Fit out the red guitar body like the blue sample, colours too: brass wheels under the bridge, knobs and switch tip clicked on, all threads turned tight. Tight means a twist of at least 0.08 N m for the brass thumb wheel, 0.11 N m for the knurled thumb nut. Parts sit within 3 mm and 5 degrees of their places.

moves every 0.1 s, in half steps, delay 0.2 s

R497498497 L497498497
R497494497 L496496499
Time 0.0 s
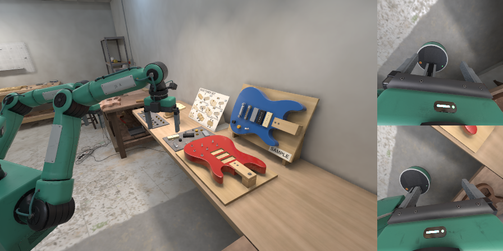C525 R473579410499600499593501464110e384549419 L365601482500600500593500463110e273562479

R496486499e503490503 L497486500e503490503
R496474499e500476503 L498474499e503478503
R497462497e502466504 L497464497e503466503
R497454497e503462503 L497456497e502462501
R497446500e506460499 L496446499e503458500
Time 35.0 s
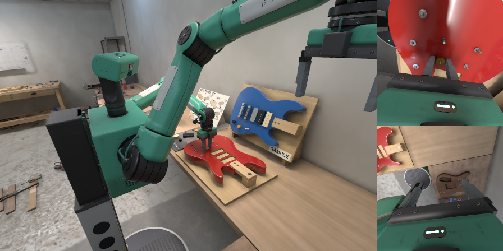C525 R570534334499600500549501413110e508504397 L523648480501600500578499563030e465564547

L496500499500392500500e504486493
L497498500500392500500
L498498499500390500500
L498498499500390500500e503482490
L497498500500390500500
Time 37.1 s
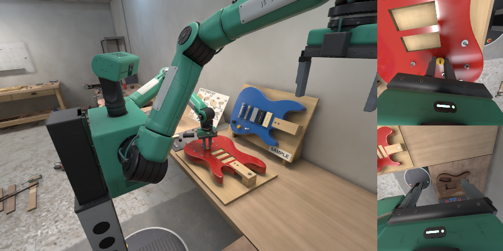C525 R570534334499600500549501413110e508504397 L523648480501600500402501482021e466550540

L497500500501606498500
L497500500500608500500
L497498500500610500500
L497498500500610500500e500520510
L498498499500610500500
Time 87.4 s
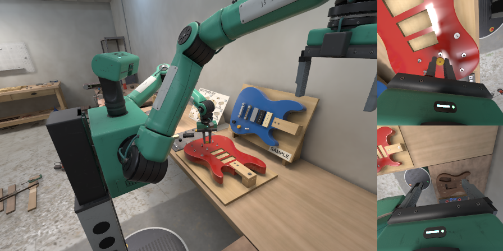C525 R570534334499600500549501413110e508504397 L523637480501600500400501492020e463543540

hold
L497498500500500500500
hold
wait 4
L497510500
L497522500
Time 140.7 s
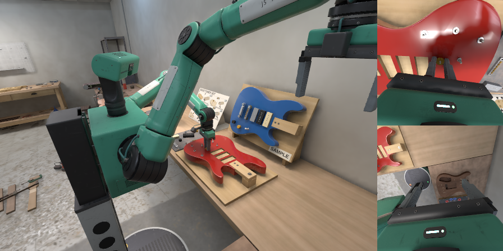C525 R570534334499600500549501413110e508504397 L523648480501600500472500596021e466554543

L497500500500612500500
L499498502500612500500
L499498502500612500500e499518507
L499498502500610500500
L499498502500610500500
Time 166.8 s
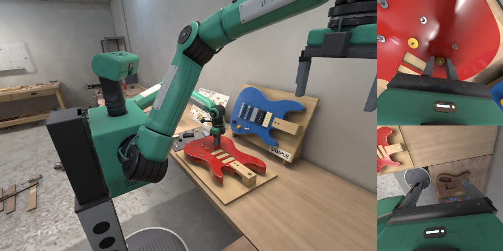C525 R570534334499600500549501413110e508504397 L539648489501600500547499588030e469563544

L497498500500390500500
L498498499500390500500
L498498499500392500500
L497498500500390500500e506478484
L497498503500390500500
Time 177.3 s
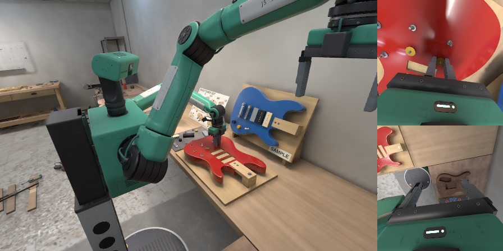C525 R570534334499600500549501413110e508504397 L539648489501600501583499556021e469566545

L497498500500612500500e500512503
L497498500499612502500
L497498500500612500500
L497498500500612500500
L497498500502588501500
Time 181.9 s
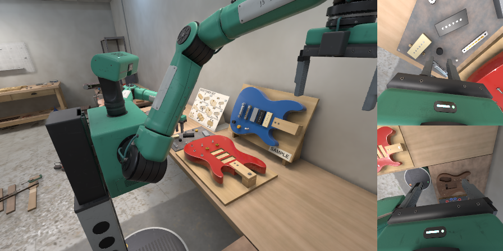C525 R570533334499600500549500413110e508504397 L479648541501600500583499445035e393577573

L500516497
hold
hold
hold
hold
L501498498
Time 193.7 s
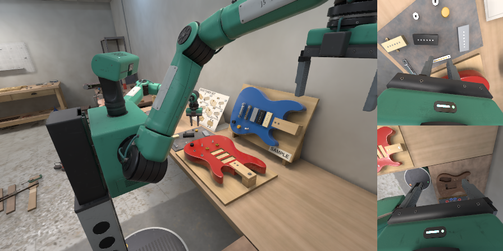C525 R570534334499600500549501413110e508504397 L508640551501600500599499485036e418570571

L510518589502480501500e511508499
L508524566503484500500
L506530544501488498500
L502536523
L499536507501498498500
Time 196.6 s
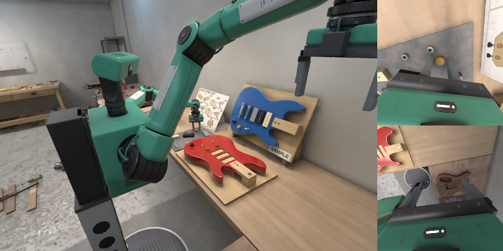C525 R570534334499600500549500413110e508504397 L511664576501600500600499505036e421582572

hold
L498498499499500502464
hold
hold
hold
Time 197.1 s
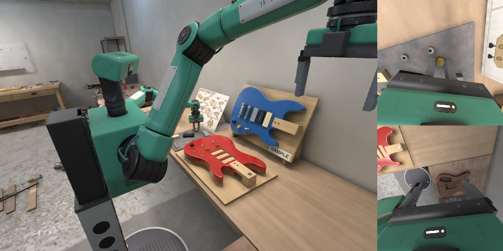C525 R570534334499600500549500413110e508504397 L511664576500600500600500505023e421582572

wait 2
L500484497e504488498
L498470496
L499456489
L498450477
L497446456
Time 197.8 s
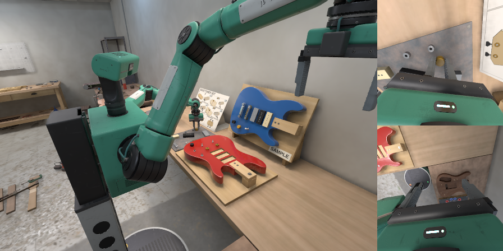C525 R570534334499600500549500413110e508504397 L511660576500600500600500505023e421580572

L495448434
L493450417
L493454408
L492458406500498500500e514472493
L494458404
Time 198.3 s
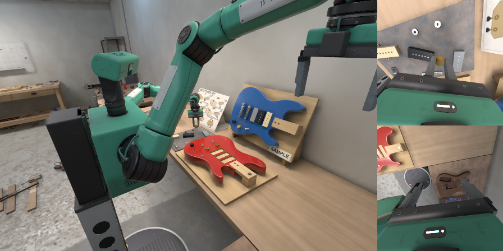C525 R570534334499600500549500413110e508504397 L510647560501600500600499505023e419574571

L493460401
L493466401
L492474400
L492482397
L492488397e548482483
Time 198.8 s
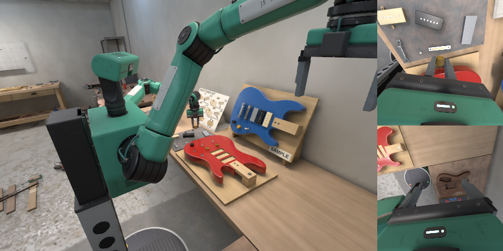C525 R570534334499600500549500413110e508504397 L508637534501600501600499506023e422568570

L492492397e553480479
L492492397e555482478
L493492398e560486474
L493492398e565484468
L492494397e566480464
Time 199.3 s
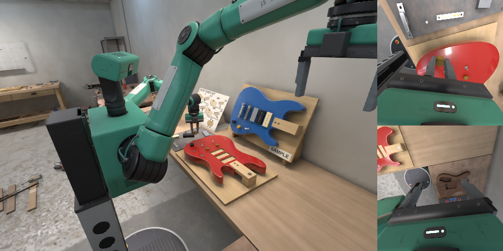C525 R570534334499600500549500413110e508504397 L506635506500600501600500506023e434563565

L492496403e566486461
L493498414
L494506438
L495512462
L496514483
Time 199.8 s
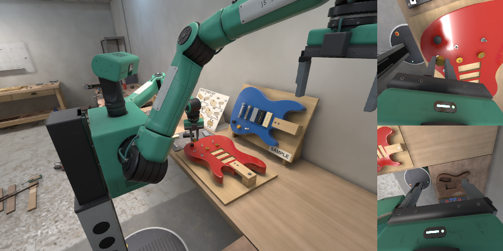C525 R570534334499600500549501413110e508504397 L505634480500600500600500506023e451558555

L495512496
L497506500
hold
hold
hold
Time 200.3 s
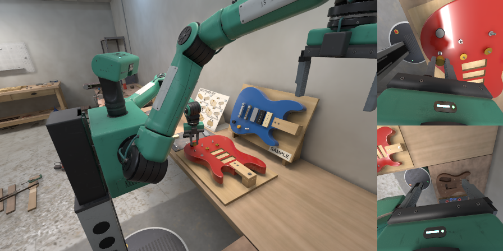C525 R570534334499600500549501413110e508504397 L504637477500600500600500506023e456559553

hold
L497500503
hold
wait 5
L497510500
L497522500
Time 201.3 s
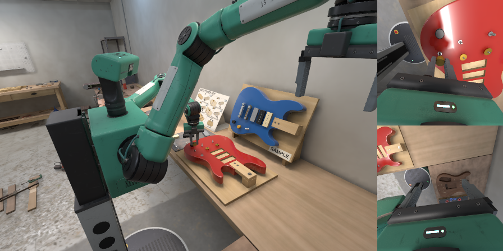C525 R570534334499600500549501413110e508504397 L504637478500600500600500506023e455559553

L496528499
L497530497
L498522499
L497512500
L497508500
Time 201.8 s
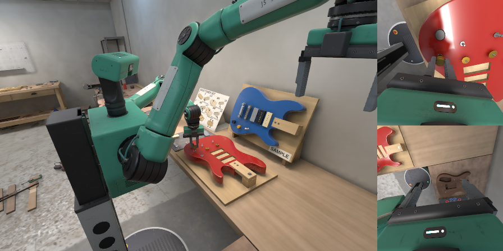C525 R570534334499600500549501413110e508504397 L504643477500600500600500506023e457563554

L497508500
hold
hold
hold
hold
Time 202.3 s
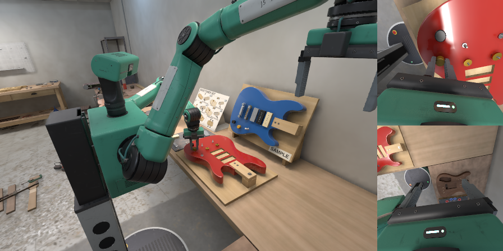C525 R570534334499600500549501413110e508504397 L504646478500600500600500506023e458565554

hold
hold
L498502499
L498506499
L498510499
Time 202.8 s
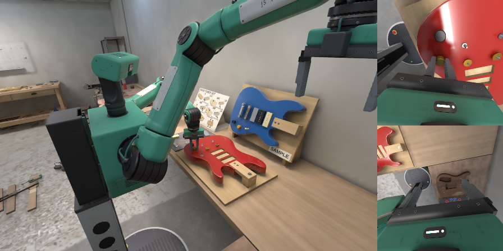C525 R570534334499600500549501413110e508504397 L504646478500600500600500506023e457565554

L498510499
L498514499
L498518499e506506499
L498522499
L498524499
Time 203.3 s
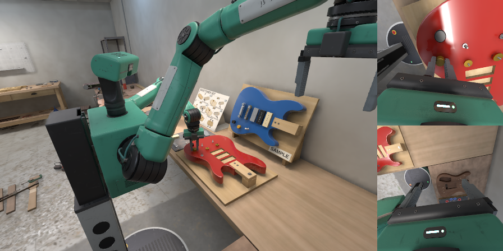C525 R570534334499600500549501413110e508504397 L504647478501600500600499506023e458565554

hold
hold
L498510499
L498498499
L498494499
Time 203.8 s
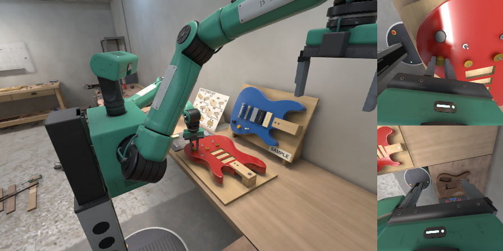C525 R570534334499600500549501413110e508504397 L504647478501600500600499506023e458565553

hold
L498494499501500498500
hold
L498494499500500500511
hold
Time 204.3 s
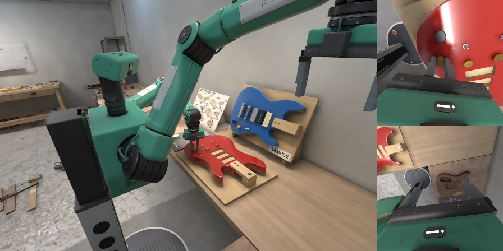C525 R570534334499600500549501413110e508504397 L504647478500600500600500506023e458565553

hold
hold
hold
hold
hold
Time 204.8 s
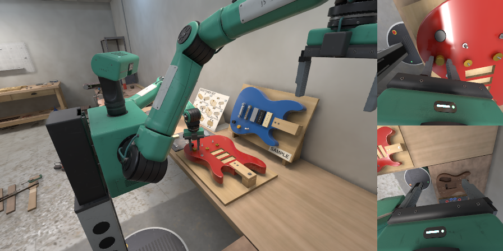C525 R570534334499600500549501413110e508504397 L504647478500600500600500506034e458564553

L498486499
L497470500
L495464506
L487466515500498500500
L475474531500496500500
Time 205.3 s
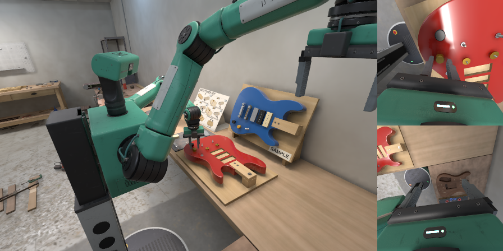C525 R570534334499600500549501413110e508504397 L504643478500600500600500506034e457563554

L462482549500492500500e438488532
L451490566500488500500
L442496577500486500500
L437498583500486500500
L436500584500486500500
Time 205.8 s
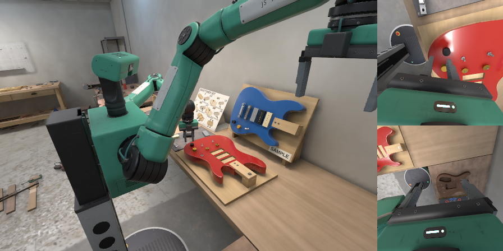C525 R570534334499600500549501413110e508504397 L495638490501600500599499513034e443560561

L437498583502486501500e382516533
L439498580502486501500e386518522
L448502569502488501500e402526515
L456508557502490501500e420526509
L467516543502492501500e441522506
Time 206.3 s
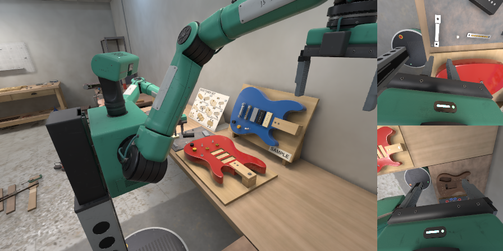C525 R570534334499600500549501413110e508504397 L479638513501600500596499526034e411565571

L476524532500494500500e460522501
L483536520500494500500e479518501
L490544510500494500500e497516500
L496548502503496500500e506518505
L498544499501498498500e514516501
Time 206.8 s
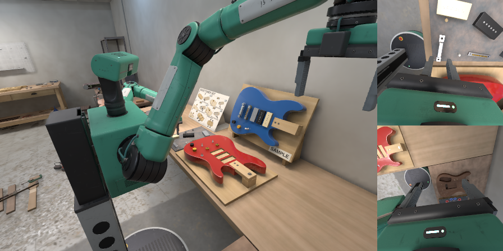C525 R570533334499600500549500413110e508504397 L472645523500600500594500533034e395572572

L498530499500498500500e513510500
L498516499
L500506497
hold
L498498499
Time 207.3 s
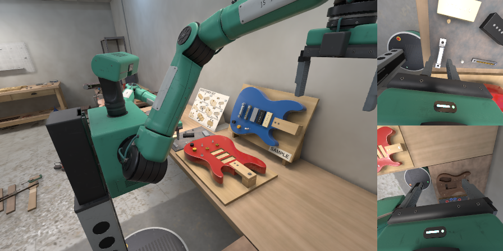C525 R570534334499600500549500413110e508504397 L472654523500600500594500535034e396575573

hold
L498498499500500500496
hold
hold
hold
hold
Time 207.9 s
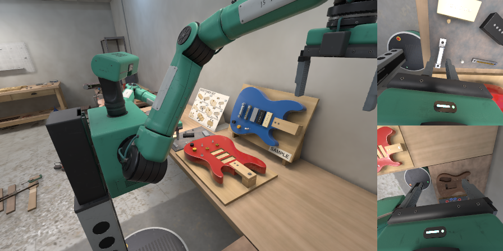C525 R570534334499600500549500413110e508504397 L472654523500600500594500535030e396575573

hold
hold
hold
L498498496
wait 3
L500510497
L501522496
L501534496
L501542496
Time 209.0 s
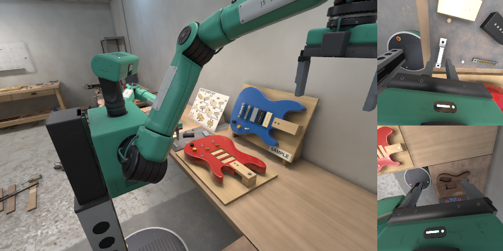C525 R570534334499600500549500413110e508504397 L472655523500600500594500535030e397576573

L498538496
L498526499
L498512499
hold
hold
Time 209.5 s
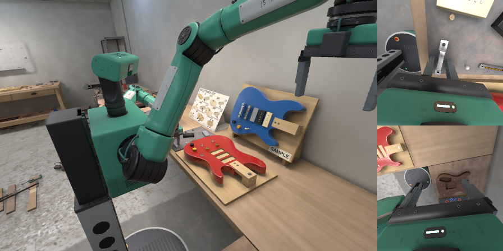C525 R570534334499600500549500413110e508504397 L472665522500600500594500535030e400579573

hold
L498498499501500498471
hold
L498498499500500500500
hold
hold
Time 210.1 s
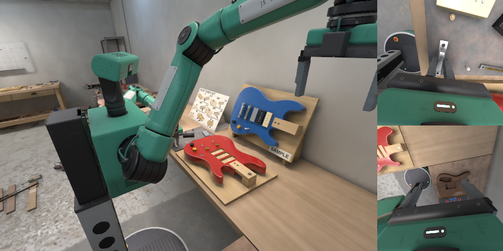C525 R570534334499600500549500413110e508504397 L472665522501600501594499535017e400580573

hold
L500482497
L500464497500504500500
L498438499500516500500e487474497
L498418499500528500500e487466494
L503416497500536500500
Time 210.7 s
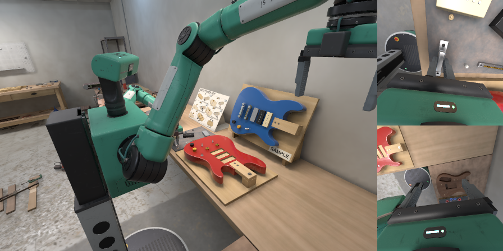C525 R570534334499600500549500413110e508504397 L472662522501600500594499534017e399578573

L508426494500538500500
L517440488502536501500
L528450485502534501500
L539464478500534500500
L549474473500536500500e565472494
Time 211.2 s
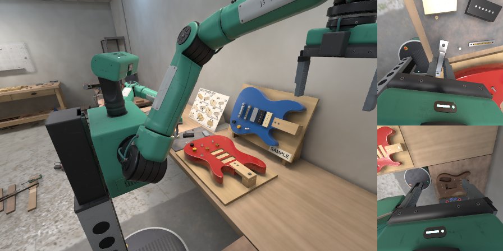C525 R570533334499600500549500413110e508504397 L474642521501600501600499503017e398571572

L565482465500544500500e588470487
L581486458500552500500e606474481
L590490450500556500500e613482476
L595490448498558499500e611488470
L593490450498560499500e605492464
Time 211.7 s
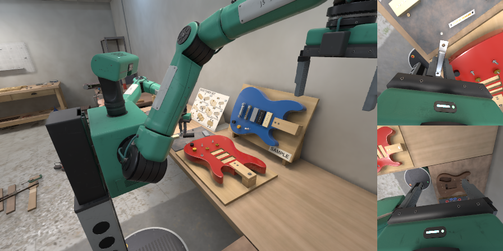C525 R570533334499600500549500413110e508504397 L490635513500600501593500464017e418563570

L594488453501560498500
L591490453501556498500
L583494457498550499500
L561502467498532499500
L537510481501514498500
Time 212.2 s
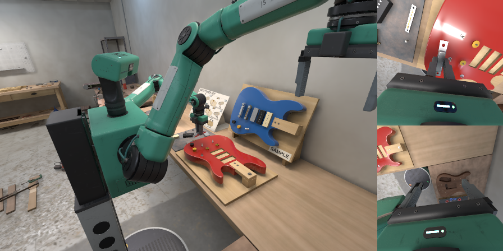C525 R570534334499600500549500413110e508504397 L516633500500600501561501421017e446561559

L515512491
L501512498
hold
hold
L497498500
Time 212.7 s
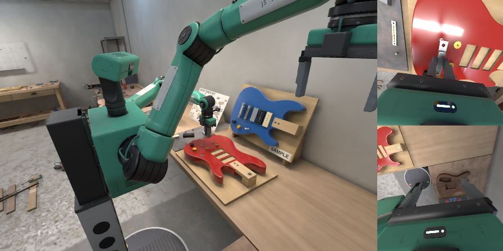C525 R570534334499600500549501413110e508504397 L525636495501600501548500412017e456564554

hold
hold
hold
L497498500
L496498502
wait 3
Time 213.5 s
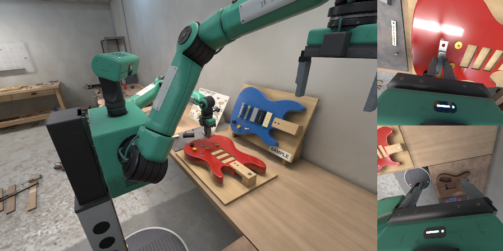C525 R570534334499600500549501413110e508504397 L525636495501600501548500412017e456564555

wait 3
L497508500
L496520499498500499500
L496528499e504514501
L497530500e507510498
L497522500
L498512499
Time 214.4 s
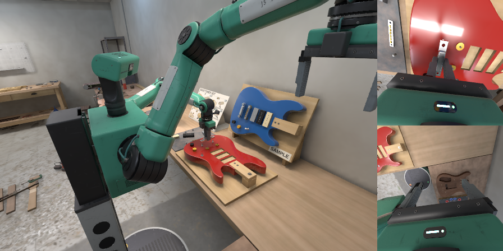C525 R570534334499600500549501413110e508504397 L525641495501600500548500412017e456566555

L498506499
L497506500
hold
hold
hold
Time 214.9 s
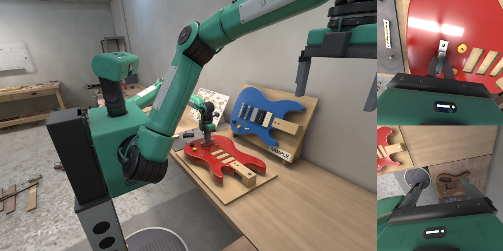C525 R570534334499600500549501413110e508504397 L525644495501600500548500412017e456567555

L498504499
L498510499
L498512499
L498510499
L497506500
hold
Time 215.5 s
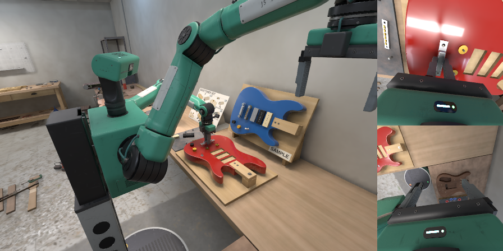C525 R570534334499600500549501413110e508504397 L525646495501600500548500412017e457569555

hold
L498500499
L498500499500500500510
hold
hold
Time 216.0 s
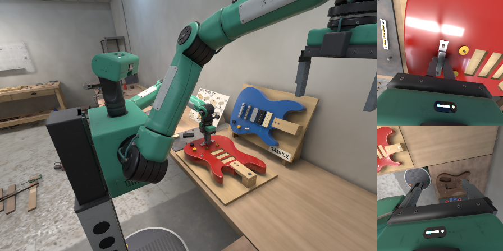C525 R570534334499600500549501413110e508504397 L525647495501600500548500412018e457569555

hold
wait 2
L497484500
L497468500
L494460508500492500500
L487462523500482500500
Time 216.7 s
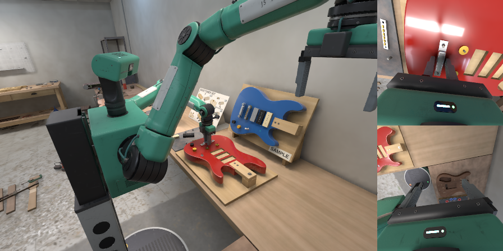C525 R570534334499600500549501413110e508504397 L525646495501600500548500412027e457569555

L477470546500464500500
L466480566500446500500
L458490585500430500500e431494534
L454496594500422500500e424494533
L451500597500420500500e419500532
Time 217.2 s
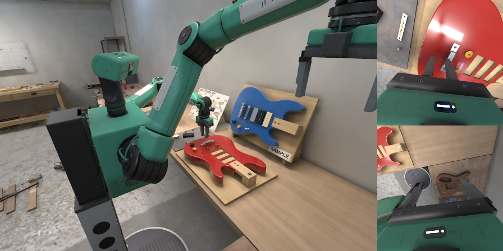C525 R570534334499600500549501413110e508504397 L521638504501600500569499428027e447565560

L451500597500420500500
L454502597500418500500
L454504597502418501500
L452506595502420501500e430510515
L452510595500420500500e434508511
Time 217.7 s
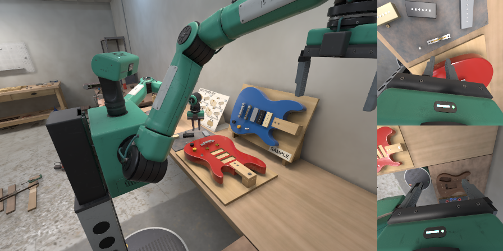C525 R570534334499600500549501413110e508504397 L508638531501600500600499495027e424566569

L454512594500420500500
L455514592500420500500
L456516591502422501500
L458518585502426501500
L468524567500440500500
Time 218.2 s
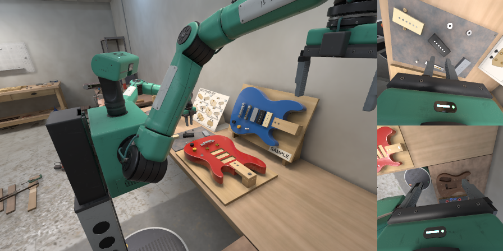C525 R570534334499600500549500413110e508504397 L496641557501600499576500565027e405570572

L477530546500456500500
L487536523503472500500e497504500
L495538506503486500500e507504501
L498528499
L500516497
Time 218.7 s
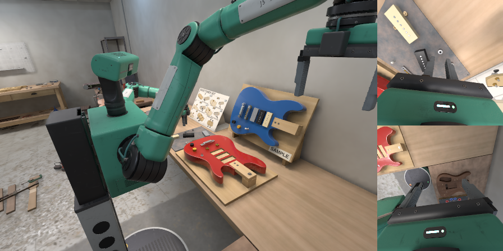C525 R570533334499600500549500413110e508504397 L489650573501600500535500594027e397574573

L500506497
L500500497500500500500
hold
hold
hold
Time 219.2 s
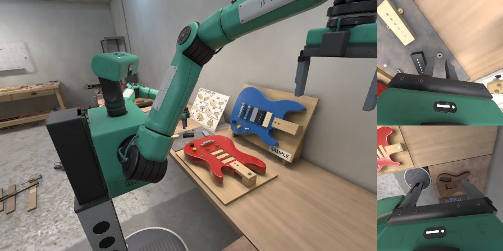C525 R570533334499600500549500413110e508504397 L489654574501600500533500594027e398575573

hold
L501496496
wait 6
L497508497
L497518497
L497530497
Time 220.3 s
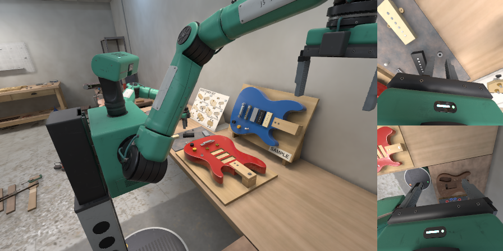C525 R570533334499600500549500413110e508504397 L489654573501600500533500594027e398575573

L500538497
L500534497
L498522499
L497510497
hold
